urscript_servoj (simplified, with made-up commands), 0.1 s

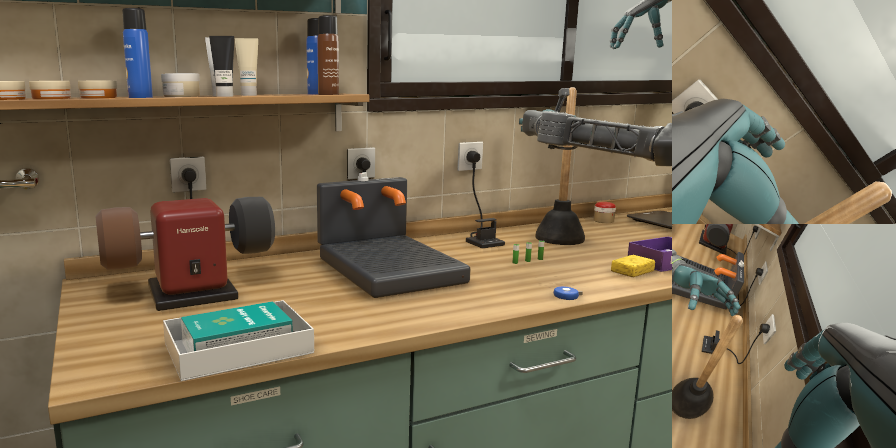R joints 19 130 22 132 126 -60 37, 360 -222 549, 0 0 -100, 98 22 0, 96, tips 15 -12 123, 21 106 124, 4 106 125, -13 107 122. L joints 51 32 -53 78 140 -47 7, 585 5 353, -46 -89 -1, -89 46 1, 96, tips 15 10 123, 21 -102 125, 4 -103 125, -12 -103 121. Torso joints 503. Base. Camera 650 1694 450, 30 -93 -23, -95 -30 -1
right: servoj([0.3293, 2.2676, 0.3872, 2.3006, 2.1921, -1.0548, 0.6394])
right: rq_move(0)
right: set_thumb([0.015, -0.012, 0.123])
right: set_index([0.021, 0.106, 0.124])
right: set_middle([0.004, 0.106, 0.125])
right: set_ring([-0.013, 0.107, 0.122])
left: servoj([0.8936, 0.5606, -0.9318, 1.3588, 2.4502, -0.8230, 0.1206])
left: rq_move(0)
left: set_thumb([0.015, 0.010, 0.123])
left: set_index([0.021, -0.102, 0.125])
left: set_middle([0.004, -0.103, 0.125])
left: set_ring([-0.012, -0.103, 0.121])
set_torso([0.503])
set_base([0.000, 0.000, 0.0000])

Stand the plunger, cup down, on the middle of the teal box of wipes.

left: servoj([0.8784, 0.5438, -0.9543, 1.4274, 2.4149, -0.7547, 0.1524])
left: rq_move(61)
left: set_thumb([0.015, -0.003, 0.124])
left: set_index([0.021, -0.087, 0.125])
left: set_middle([0.004, -0.091, 0.125])
left: set_ring([-0.012, -0.090, 0.121])
set_base([0.000, 0.000, -0.0001])
